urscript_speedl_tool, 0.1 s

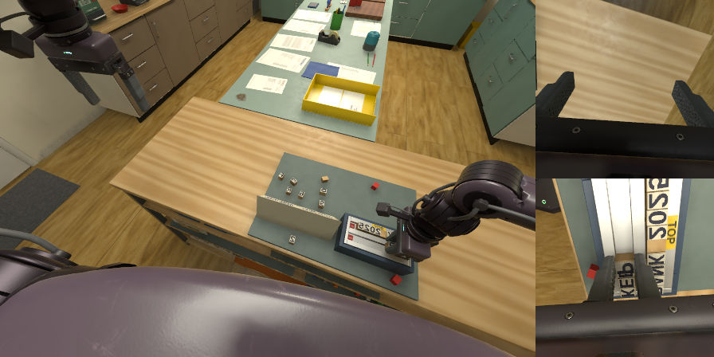R 333 552 152, 1 100 0, 36 0 93, 21. L -320 265 374, 0 100 0, -98 0 19, 110. Base. Camera 661, 0 83 56, 100 0 0

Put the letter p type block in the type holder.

speedl(in_tool([0.010, -0.003, 0.028, 0.00, 0.00, 0.00]), a=5) # right
rq_move(228) # right
speedl(in_tool([0.000, 0.000, 0.000, 0.00, 0.00, 0.00]), a=5) # left
rq_move(0) # left
set_base([0.000, 0.000, 0.00])
